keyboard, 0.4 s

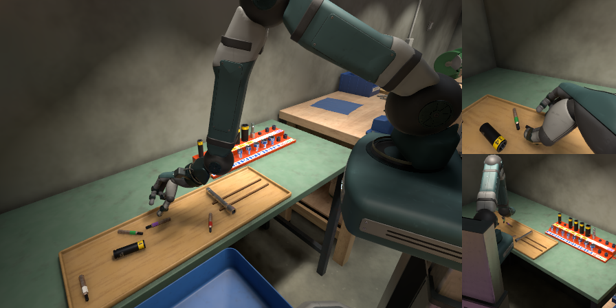R -222 465 535, -50 78 -37, -62 -3 78, 24, tips 15 20 125, 15 74 125, 6 44 74. Base. Camera 554, -1 49 87, 100 3 0

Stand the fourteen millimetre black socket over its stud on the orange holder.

> a15 f31 s35 k3 q1 j2 x1
